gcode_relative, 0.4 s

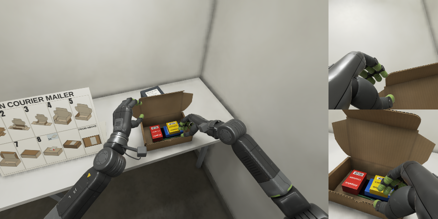R 463 -138 108, 9 54 -84, 98 11 18, 17, tips 15 30 125, 20 63 125, 5 63 125, -13 63 122, -28 65 110. L 498 34 226, 76 -47 -46, -57 -15 -81, 35, tips 15 -22 124, 21 -73 125, 4 -72 125, -12 -73 122, -27 -75 109. Base. Head -7 46. Camera 69 -11 661, 69 -8 -72, -12 -99 0

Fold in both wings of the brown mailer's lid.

T1 G91 G1 X39.9 Y-64.4 Z41.9 A10.0 B4.9 C-1.3 S30.4
T1 M100 (thumb) 0.0 -5.7 0.7
T1 M100 (index) 0.8 5.2 0.1
T1 M100 (middle) 0.0 4.6 -0.1
T1 M100 (ring) 0.0 4.6 0.1
T1 M100 (little) 0.1 4.8 0.1
T2 G91 G1 X-2.0 Y61.9 Z-5.2 A-14.5 B22.2 C-5.4 S44.3
T2 M100 (thumb) 0.0 1.4 0.0
T2 M100 (index) 0.1 -1.2 0.0
T2 M100 (middle) -0.1 -0.5 0.2
T2 M100 (ring) -0.1 -0.2 -0.2
T2 M100 (little) 0.0 -0.4 0.5
